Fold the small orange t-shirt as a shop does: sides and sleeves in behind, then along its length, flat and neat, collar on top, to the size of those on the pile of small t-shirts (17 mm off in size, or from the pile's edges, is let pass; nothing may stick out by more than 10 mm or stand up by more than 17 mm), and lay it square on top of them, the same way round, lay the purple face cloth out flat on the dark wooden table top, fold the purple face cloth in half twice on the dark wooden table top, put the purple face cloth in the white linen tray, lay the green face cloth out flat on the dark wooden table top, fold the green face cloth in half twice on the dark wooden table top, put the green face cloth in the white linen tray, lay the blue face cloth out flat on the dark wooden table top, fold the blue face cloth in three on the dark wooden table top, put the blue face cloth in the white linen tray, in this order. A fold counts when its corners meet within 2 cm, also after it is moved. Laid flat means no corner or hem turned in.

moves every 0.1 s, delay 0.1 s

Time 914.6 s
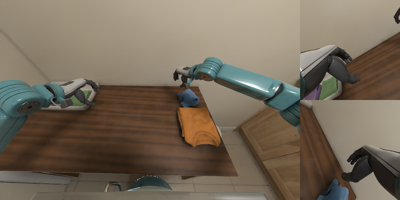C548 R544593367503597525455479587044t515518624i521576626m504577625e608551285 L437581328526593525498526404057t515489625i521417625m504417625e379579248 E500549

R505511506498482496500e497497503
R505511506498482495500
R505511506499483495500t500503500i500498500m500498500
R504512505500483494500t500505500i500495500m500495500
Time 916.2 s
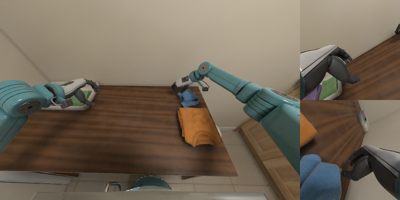C548 R552619377509594533400507507030t515525624i521569626m504570626e588559295 L437581328526593525498526404057t515489625i521417625m504417625e379579248 E500549

hold
hold
hold
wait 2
R500502502500501499500
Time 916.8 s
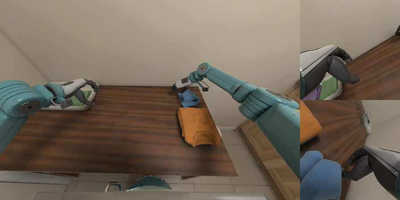C548 R552620377509594534400508504031t515524625i521570625m504570625e587559295 L437581328526593525498526404057t515489625i521417625m504417625e379579248 E500549

R500504504501502497500
R499507505501503495500
R500508506501504493500
R500510506501504493500
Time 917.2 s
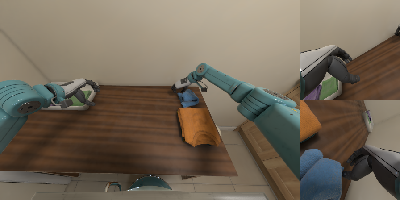C548 R552622378515593534401513508031t515524625i521570625m504570625e584559296 L437581328526593525498526404057t515489625i521417625m504417625e379579248 E500549

R500510505501504494500
R500510503
R501510502
R502511502
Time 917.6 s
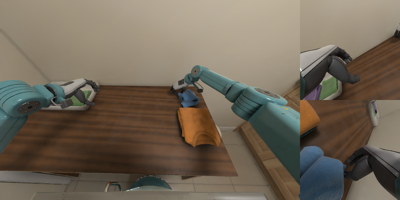C548 R553625380523591534403520512031t515524625i521570625m504570625e582560297 L437581328526593525498526404057t515489625i521417625m504417625e379579248 E500549

R501511502
R501509501
R501506501
R501503500
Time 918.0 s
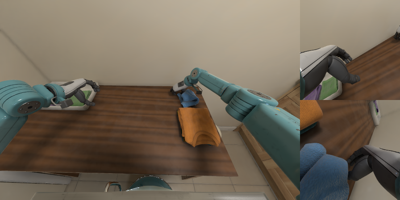C548 R553630381523591534403520512031t515524625i521570625m504570625e577562298 L437581328526593525498526404057t515489625i521417625m504417625e379579248 E500549

hold
R500501500
hold
hold
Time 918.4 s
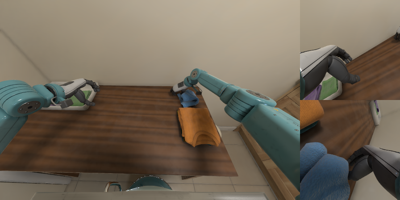C548 R554631381523591534403520512031t515524625i521570625m504570625e577562298 L437581329526593525498526404057t515489625i521417625m504417625e379579248 E500549

hold
Rt500502500i500499500
R501500500t500507498i500496499m500498499
Rt500503500i500498500m500498500
Rt501504500i500498500m500499500
Rt501510498i500494499m500497500
